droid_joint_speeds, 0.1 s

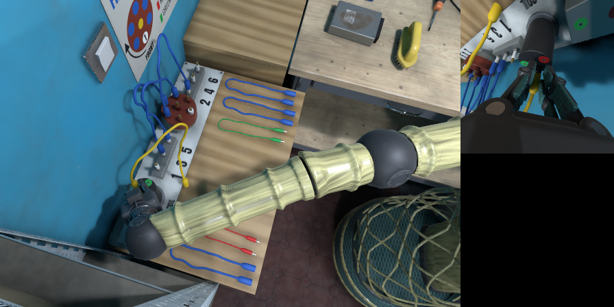R joints 99 -19 26 21 -65 -75 90, 1077 53 148, 40 -52 -75, 79 61 1, 17. Torso joints 584. Camera 827 220 953, 4 -36 -93, -99 -15 2

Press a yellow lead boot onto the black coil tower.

[0.00, 0.00, 0.00, 0.01, 0.00, 0.00, 0.00, 1.00, -0.001]
